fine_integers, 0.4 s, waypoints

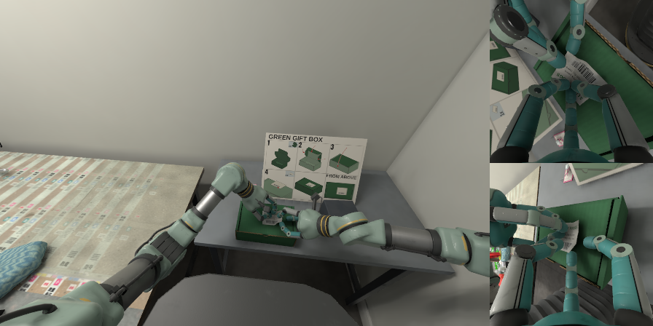R 466 -97 97, 42 63 -65, -34 -56 -76, 27, tips 0 -23 147, 26 15 146, -9 6 147. L 502 -48 85, 2 -59 -81, -94 27 -22, 3, tips 0 8 145, 10 -6 147, -7 -5 146. Base. Head 6 41. Camera 108 8 681, 75 8 -66, 10 -99 0
46565,-9709,9664,-22085,6351,-3217,2658,0,-2259,14657,2605,1504,14629,-944,604,14745,50218,-4833,8506,15472,-22220,7374,310,0,849,14525,952,-588,14679,-732,-518,14552,0,0,0,1002,7201

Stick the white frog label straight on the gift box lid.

46013,-10405,10432,-22074,6341,-3200,2448,0,-2359,14657,2579,1502,14620,-696,428,14534,50105,-4808,7667,15528,-22261,7248,1579,0,1906,15024,926,-533,14624,-1632,-609,14950,11,-1,-3,1126,7183
